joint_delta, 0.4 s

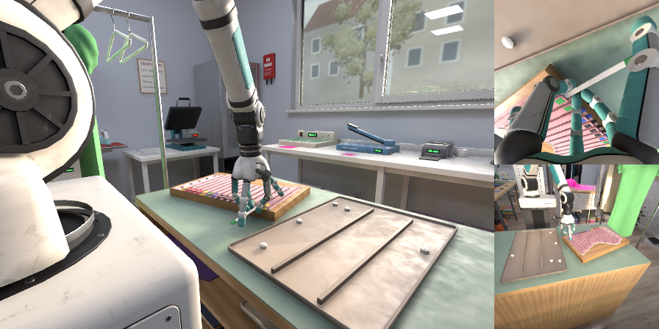R joints -29 33 108 -1 35 -77, 519 251 41, 5 2 -100, -28 96 0, 15, tips 0 -16 147, 105 -34 135, 9 13 146, -9 12 146, -106 -34 135. Torso joints 706. Base. Camera 100 -234 299, 62 75 -21, 77 -64 -2

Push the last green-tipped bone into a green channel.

R490419618498463512502t500500500i506498496m500500500r499502501l495498496 B500500500
